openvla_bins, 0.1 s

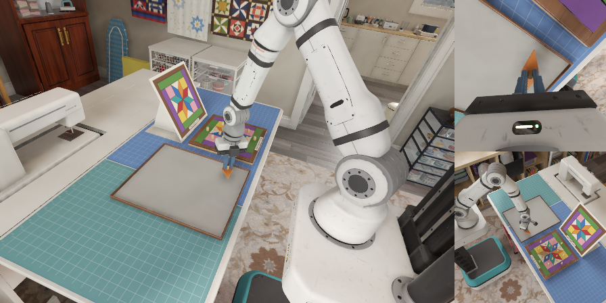R 2 53 950, -12 79 60, 95 -9 31, 11. Base. Camera 662, 12 -80 -59

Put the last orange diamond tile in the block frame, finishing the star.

130 120 132 129 123 124 1 128 128 128
